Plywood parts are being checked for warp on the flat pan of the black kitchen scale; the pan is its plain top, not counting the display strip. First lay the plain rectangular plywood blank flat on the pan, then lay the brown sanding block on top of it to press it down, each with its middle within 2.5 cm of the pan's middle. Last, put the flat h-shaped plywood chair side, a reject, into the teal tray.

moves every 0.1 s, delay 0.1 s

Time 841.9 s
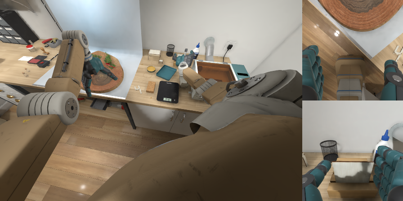C555 R576636471521516596598500479115t500430681i543570684m514570684r486570684l457570684e572595328 L419618370500600500583500555156t500597680i543407683m514407683r486407683l457407683e429562286

R501503499
hold
hold
hold
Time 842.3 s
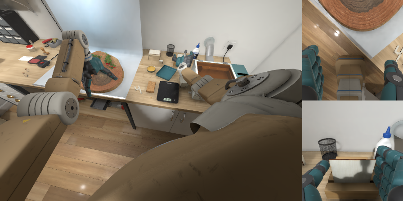C555 R577639473521517596598500478118t500427680i543570684m514570684r486570684l457570684e567593332 L419618370500600500583500555156t500597680i543407683m514407683r486407683l457407683e429562287

Rt500505500i500496500m500496500r500496500l500496500
R499495495t500511500i500490500m500490500r500490500l500490500
Rt500512500i500489500m500489500r500489500l500489500
Rt500512500i500489500m500489500r500489500l500489500
Rt500512500i500489500m500489500r500489500l500489500
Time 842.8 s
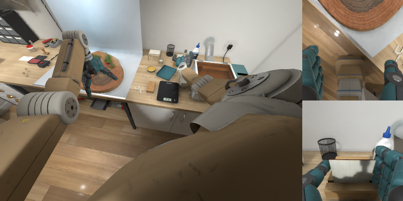C555 R577639473522517596598499478101t500435680i543562684m514562684r486562684l457562684e567593332 L419618370500600500583500555156t500597680i543407683m514407683r486407683l457407683e429562287

Rt500512500i500489500m500489500r500489500l500489500
Rt500499500i500489500m500489500r500489500l500501500
Rt500502500i500501500m500501500r500501500l500501500
Rt500506500i500500499m500501500r500501500l500501500
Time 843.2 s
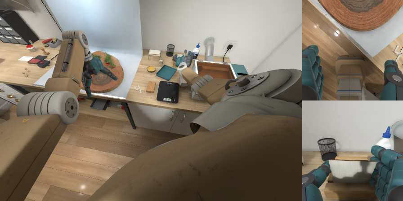C555 R577639473522517596598499478089t500440680i543555684m514555684r486555684l457555684e566593332 L419618370500600500583500555156t500597680i543407683m514407683r486407683l457407683e429562287

Rt500512500i500499500m500499500r500500499l500500499
Rr500498500l500498500
Ri500496500m500495500r500495500l500495500
Ri500495500
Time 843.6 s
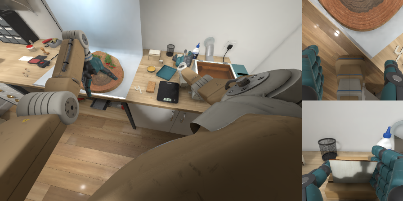C555 R577639473522517596598499478088t500442680i543557684m514557684r486557684l457557684e566593332 L419618370500600500583500555156t500597680i543407683m514407683r486407683l457407683e429562287

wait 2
R500493494e495495504 L501496495
R500486494e495488504 L501489495e500481503
R499477494e495480503 L500481496e500471504
R499469494e497476503 L500475496e500466504
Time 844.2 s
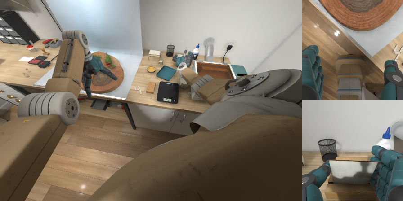C555 R577639473522517596598500478087t500443680i543556684m514556684r486556684l457556684e566593332 L419618370500600500583500555156t500597680i543407683m514407683r486407683l457407683e429562286

R499469494e496476503 L500475495e500465504
R500474495e493475506 L501479495e501467504
R499482495e490480507 L501486496e501473504
hold
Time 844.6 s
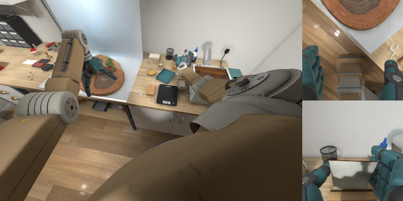C555 R577638473521517596598500478087t500443680i543556684m514556684r486556684l457556684e566593332 L419618370500600500583500555156t500597680i543407683m514407683r486407683l457407683e429562287

hold
hold
R500493495
hold
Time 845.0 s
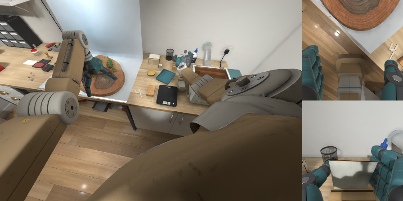C555 R577639473521517596598500478087t500443680i543556684m514556684r486556684l457556684e566593332 L419619370500600500583500555156t500597680i543407683m514407683r486407683l457407683e429562286

R500491495
R499486495
R495483494500497497500
R485484490499489492500
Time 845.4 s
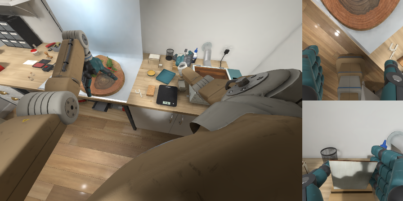C555 R576636473520517597598498480087t500443680i543556684m514556684r486556684l457556684e569594330 L419618370500600500583500555156t500597680i543407683m514407683r486407683l457407683e429562286

R475486485499481487500
R469489482499476484500
R466493479498474482500
R465494476498474481500
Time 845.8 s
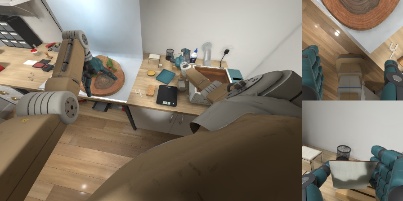C555 R565634468496518598597479508087t500443680i543555684m514555684r486555684l457556684e577596325 L419618370500600500583500555156t500597680i543407683m514407683r486407683l457407683e429561287

R465494474498474480500
R465496471498474480500
R467497468498475479500
R469499467498475478500
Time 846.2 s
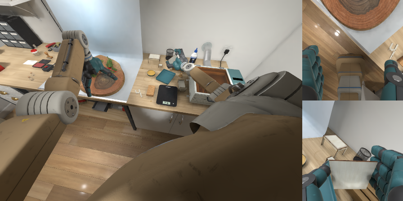C555 R550635459466527590577452543087t500443680i543555684m514555684r486555684l457555684e586595319 L419618370500600500583500555156t500597680i543407683m514407683r486407683l457407683e429561287

R471500466498475478500
R472502464498475479500
R476505463498475478500
R478506462498474478500
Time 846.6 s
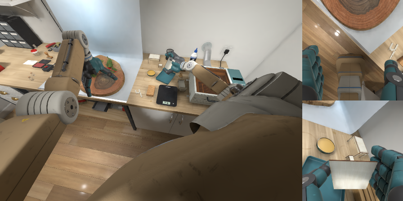C555 R537637444448543573537434565087t500443680i543555684m514555684r486555684l457555684e594592316 L419618370500600500583500555156t500597680i543407683m514407683r486407683l457407683e429561287

R481507461498475478500
R484509460498475478500
R488510459498475478500
R491510459498475478500
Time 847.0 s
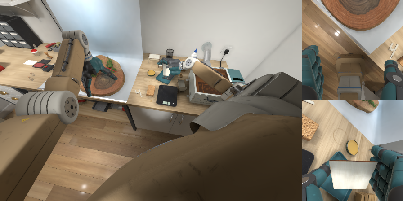C555 R528642427443564551487431571087t500443680i543555684m514555684r486555684l457555684e597590316 L419618370500600500583500555156t500597680i543407683m514407683r486407683l457407683e429561287

R494510459497476477500
R497510458497476477500
R501510458496476478500
R505510458496477477500
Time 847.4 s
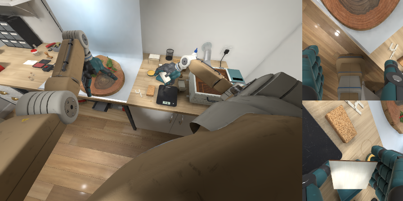C555 R526648409453583530441445559087t500443680i543555684m514555684r486555684l457555684e597590316 L419618370500600500583500555156t500597680i543407683m514407683r486407683l457407683e429561287

R507508458495478477500
R510507457494478477500
R513504459494480477500
R514501463493483479500
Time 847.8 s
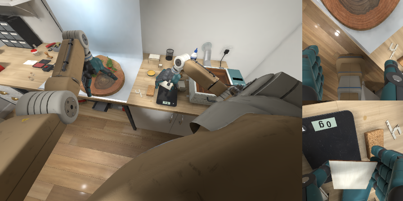C555 R530653388481598510408479533087t500443680i543555684m514555684r486555684l457555684e592596314 L419618370500600500583500555156t500597680i543407683m514407683r486407683l457407683e429561287

R512499470493486483500
R509498479494491488500
R506498487496496492500
R503498494
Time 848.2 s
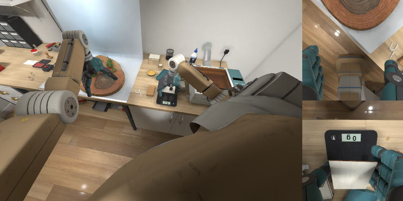C555 R534653379497600501402497520087t500443680i543555684m514555684r486555684l457555684e588599313 L419618371500600500583500555156t500597680i543407683m514407683r486407683l457407683e429561287

hold
R500498499500500499500
R500498499
hold
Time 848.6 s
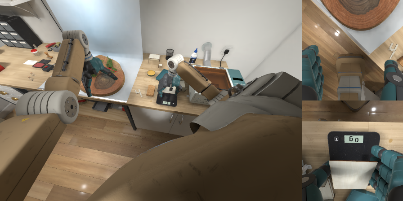C555 R535653378500600500402500519087t500443680i543555684m514555684r486555684l457555684e586600313 L419618371500600500583500555156t500597680i543407683m514407683r486407683l457407683e429561287

hold
hold
R500499499
hold
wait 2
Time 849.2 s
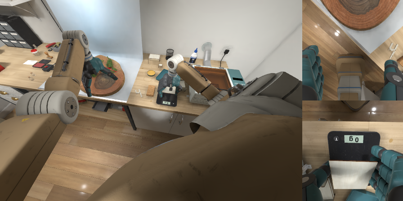C555 R535653378500600500402500519087t500443680i543555684m514555684r486555684l457555684e586600313 L419618371500600500583500555156t500597680i543407683m514407683r486407683l457407683e429561287

R499504501500499500500
R499510505500497500500
R499515507500496500500
R499517508501496500500
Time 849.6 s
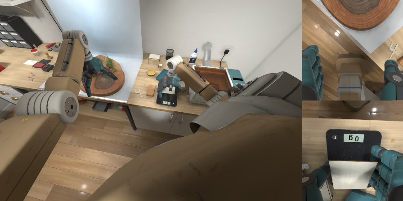C555 R534658381500600500401500516087t500443680i543555684m514555684r486555684l457555684e583602314 L419618371500600500583500555156t500597680i543407683m514407683r486407683l457407683e429561287

R499515504
R500509501
R500503499
hold
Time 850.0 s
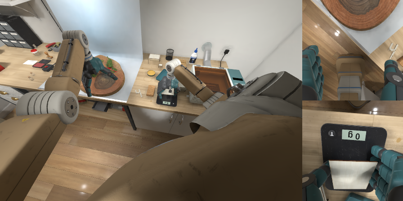C555 R534663383500600500401500514087t500443680i543555684m514555684r486555684l457555684e580604313 L419618371500600500583500555156t500597680i543407683m514407683r486407683l457407683e429561287

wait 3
Rt500506500i500497500m500497500r500497500l500497500 L500498496
R500498498t500502500i500499500m500499500r500499500l500499500
Rt500499500i500501500m500501500r500501500l500501500
Rt500499500i500502500m500502500r500502500l500502500
Rt500498500i500502500m500502500r500502500l500502500
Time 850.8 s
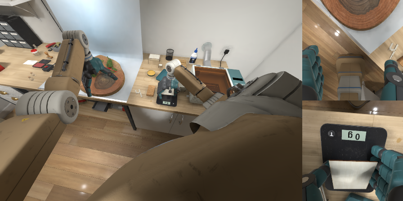C555 R534663383500600501401500514089t500441680i543557684m514557684r486557684l457557684e581604313 L419618371500600500583500555156t500597680i543407683m514407683r486407683l457407683e429561287

Rt500498500i500503500m500503500r500503500l500503500
Rt500493500i500506500m500506500r500506500l500506500
Rt500490500i500506500m500507500r500507500l500508500
Rt500492500l500505500
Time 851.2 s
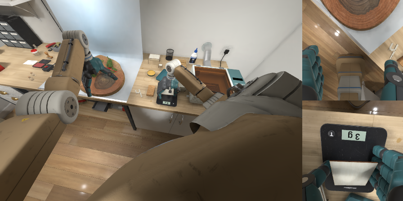C555 R534663383500600501401500514099t500437680i543562684m514562684r486562684l457562684e581604313 L419618371500600500583500555156t500597680i543407683m514407683r486407683l457407683e429561287

Rt500495500m500502500r500502500
Rt500498500
hold
hold
R500492499
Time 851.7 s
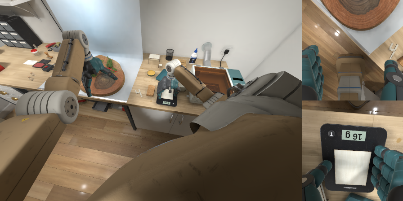C555 R534663383500600501401500514105t500433680i543564684m514564684r486564684l457564684e581604313 L419618371500600500583500555156t500597680i543407683m514407683r486407683l457407683e429561287

R499486499
R492478502
R483475506499501500500
R469481512500502500500
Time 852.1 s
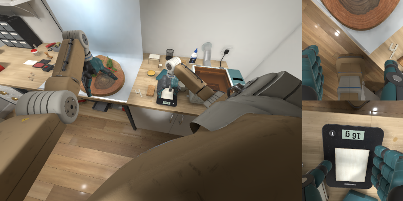C555 R532657384500600501401500514105t500433680i543564684m514564684r486564684l457564684e579602317 L419618371500600500583500555156t500597680i543407683m514407683r486407683l457407683e429561287

R458491515500502500500
R453496516500502500500
R453496517500503500500
R458496515
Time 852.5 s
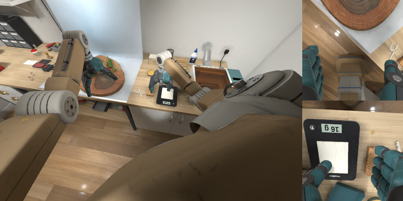C555 R517654390500600500401500517105t500433680i543564684m514564684r486564684l457564684e564603322 L419619371500600500583500555156t500597680i543407683m514407683r486407683l457407683e429561287

R464496512501502500500
R475497508
R485497504
R494498501
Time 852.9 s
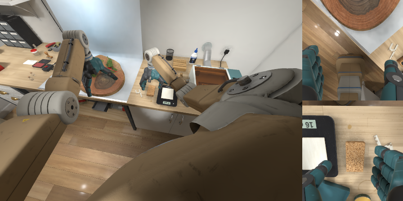C555 R501653397500600500402500520105t500433680i543564684m514564684r486564684l457564684e546600328 L420618370500600500583500555156t500597680i543407683m514407683r486407683l457407683e430561287

R498498499
hold
hold
R500502499t500502500i500498500m500498500r500498500l500498500
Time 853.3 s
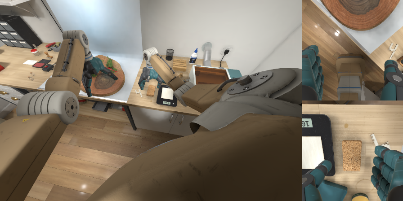C555 R500653398500600500402500520105t500433680i543564684m514564684r486564684l457564684e546600328 L420618370500600500583500555156t500597680i543407683m514407683r486407683l457407683e430561287

R500507500t500508500i500493500m500493500r500493500l500493500
R500514501500499500500t500512500i500489500m500489500r500489500l500489500
R500518502500498500500t500512500i500489500m500489500r500489500l500489500
R500520501t500512500i500489500m500489500r500489500l500489500
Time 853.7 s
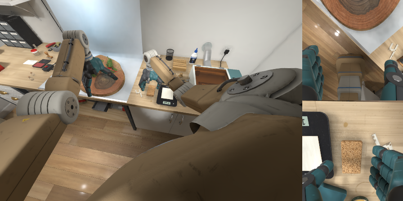C555 R500660399500600500402500519088t500441681i543555684m514555684r486555684l457555684e544601328 L420618371500600500583500555156t500597680i543407683m514407683r486407683l457407683e430561287

R500518499t500502500i500500499m500500499r500500499l500500499
R500513498t500507499i500498499m500498499r500498499l500498499
R500507498t500504500i500497500m500497500r500497500l500497500
R500502498i500497500m500497500r500497500l500497500
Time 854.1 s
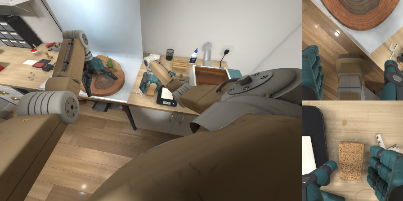C555 R500667399500600500402500519078t500447680i543551683m514551683r486551683l457551683e543602327 L420618370500600500583500555156t500597680i543407683m514407683r486407683l457407683e430561287

Rt500509499i500495500m500495500r500495500l500495500
R500498498t500501500i500499500m500499500r500499500l500499500
Rt500506500i500497500m500497500r500497500l500497500
Rt500501500i500499500m500499500r500499500l500499500
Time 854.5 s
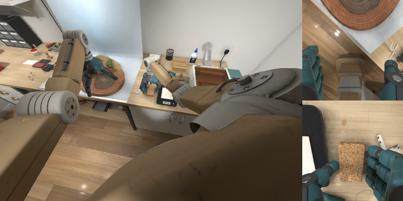C555 R500667399500600500402500519070t500451680i543548683m514548683r486548683l457548683e543602327 L420618370500600500583500555156t500597680i543407683m514407683r486407683l457407683e430561287

Rt500506500i500494500m500494500r500494500l500494500
Rt500511500i500489500m500489500r500489500l500489500
Rt500512500i500488500m500488500r500488500l500488500
Rt500511500i500488500m500488500r500488500l500488500
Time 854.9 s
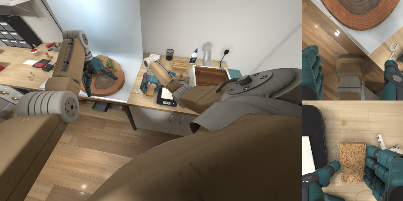C555 R500667399500600500402500519058t500456680i543540684m514540684r486540684l457540684e543602327 L420618370500600500583500555156t500597680i543407683m514407683r486407683l457407683e430561287

Rt500504499i500501500m500501500r500501500l500501500
Rt500511498i500500499m500500499r500500499l500500499
Rt500515497i500499499m500499499r500499499l500499499
Rt500514497i500496499m500496499r500496499l500496499
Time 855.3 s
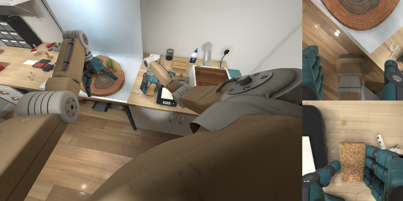C555 R500667399500600500402500519058t500458680i543541684m514541684r486541684l457541684e543602327 L420618370500600500583500555156t500597680i543407683m514407683r486407683l457407683e430561287

R500494498t500514497i500492499m500492499r500492499l500492499
R500488498
R503477498
R507466497
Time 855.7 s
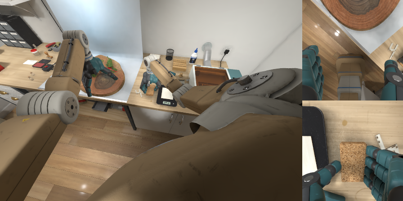C555 R500662399500600500402500518057t500458680i543541684m514541684r486541684l457541684e545601327 L420618370500600500583500555156t500597680i543407683m514407683r486407683l457407683e430561287

R521470494
R539484490
R550494486
R553497486500501500500
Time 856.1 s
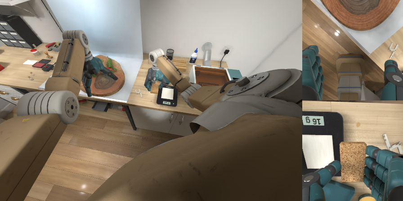C555 R515654395500600501402499518057t500458680i543541684m514541684r486541684l457541684e560602325 L420618370500600500583500555156t500597680i543407683m514407683r486407683l457407683e430561287

R550498487
R545499488
R532501490
R518504494
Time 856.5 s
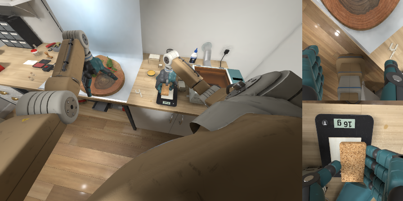C555 R533655390499600501402499519057t500458680i543541684m514541684r486541684l457541684e579599320 L419618370500600500583500555156t500597680i543407683m514407683r486407683l457407683e429561287

R507504497
hold
hold
hold
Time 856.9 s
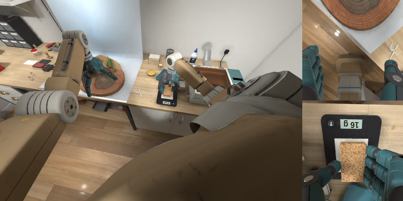C555 R535657389500600500402500519057t500458680i543541684m514541684r486541684l457541684e580599319 L419618371500600500583500555156t500597680i543407683m514407683r486407683l457407683e429561287

R501498498
R501501498
R500504499
R500508498
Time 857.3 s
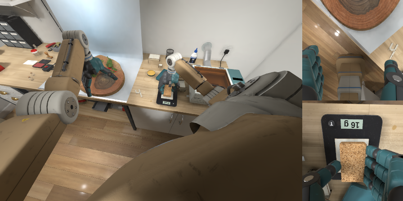C555 R535657389500600500402500519057t500458680i543541684m514541684r486541684l457541684e580599319 L419618371500600500583500555156t500597680i543407683m514407683r486407683l457407683e429561287

R500510498
R499508498
R499504498
R500501499
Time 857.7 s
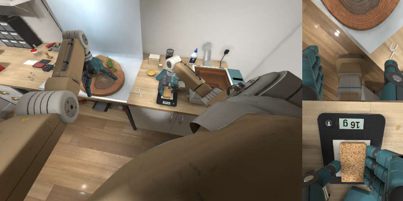C555 R535662389500600500402500519057t500458680i543541684m514541684r486541684l457541684e579601318 L419618370500600500583500555156t500597680i543407683m514407683r486407683l457407683e429561287

hold
hold
hold
Rt500507499i500497499m500497499r500497499l500497499
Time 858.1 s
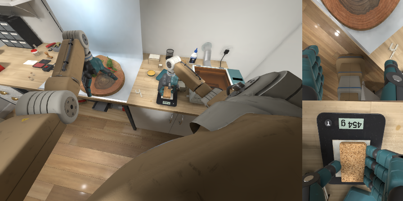C555 R535662390499600500402499519057t500458680i543541684m514541684r486541684l457541684e579601318 L419618371500600500583500555156t500597680i543407683m514407683r486407683l457407683e429561287

Rt500501500i500501500m500501500r500501500l500501500
Rt500499500
Rt500498500i500502500m500502500r500502500l500502500
Rt500498500i500502500m500502500r500502500l500502500
